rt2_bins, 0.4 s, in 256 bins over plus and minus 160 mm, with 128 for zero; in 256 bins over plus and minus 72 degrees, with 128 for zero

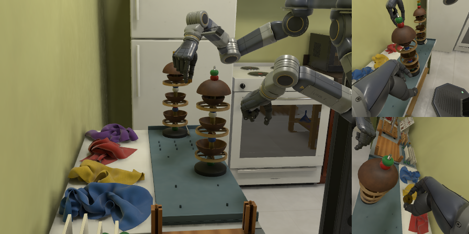R 549 -36 339, 0 -1 -100, 52 86 0, 12, tips 16 28 125, 16 65 126, 7 45 63, -10 43 56, -22 41 51. L 354 217 253, -29 -30 -91, -72 70 0, 19, tips 15 -23 125, 16 -71 125, 6 -43 74, -10 -40 66, -22 -39 60. Base. Camera 747 1347 601, -11 -95 -28, -99 11 1

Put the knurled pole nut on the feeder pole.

0 102 173 174 128 128 155 255 128 128 128 128 128 128 128 128 128 128 128 128 128 128 128 128 128 128 128 128 128 204 128 128 128 128 128 128 128 128 128 128 128 128 128 128 128 128 128 128
